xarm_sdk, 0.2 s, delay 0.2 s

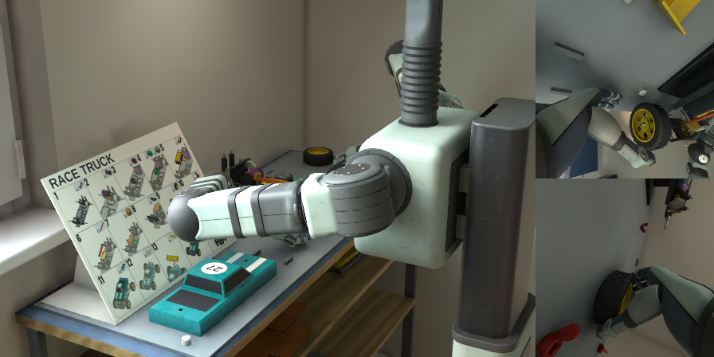R 438 -626 32, 38 -59 -71, 85 53 1, 81, tips 12 -10 103, 18 88 104, 3 86 105, -11 84 102. L 392 -182 76, -22 -97 8, 33 0 94, 81, tips 13 16 99, 17 -95 101, 4 -96 102, -11 -96 99. Base. Camera -377 1283 772, 46 -82 -35, -87 -49 -1
right.set_servo_cartesian([437.9, -625.6, 32.0, 179.3, 44.8, 121.4])
right.set_gripper_position(850)
right.move_thumb(12.3, -10.5, 102.9)
right.move_index(17.6, 88.4, 103.8)
right.move_middle(3.3, 86.2, 104.9)
right.move_ring(-10.5, 83.6, 102.3)
left.set_servo_cartesian([392.4, -181.6, 75.8, 85.2, 18.7, -14.4])
left.set_gripper_position(850)
left.move_thumb(12.9, 16.2, 99.5)
left.move_index(17.5, -95.1, 100.8)
left.move_middle(3.6, -95.9, 101.8)
left.move_ring(-10.5, -95.9, 98.8)
base.move(0.0, 0.0, 0.0)

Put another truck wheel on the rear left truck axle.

right.set_servo_cartesian([438.5, -625.8, 42.7, 179.2, 44.8, 121.4])
right.set_gripper_position(727)
right.move_thumb(13.2, 23.2, 106.5)
right.move_index(17.2, 68.6, 108.8)
right.move_middle(3.2, 71.8, 105.0)
right.move_ring(-10.5, 79.6, 102.3)
left.set_servo_cartesian([392.6, -181.8, 75.7, 85.2, 18.7, -14.4])
left.move_thumb(13.0, 16.4, 99.4)
left.move_index(17.6, -95.5, 100.4)
left.move_middle(3.4, -96.5, 101.3)
left.move_ring(-10.5, -96.1, 99.4)
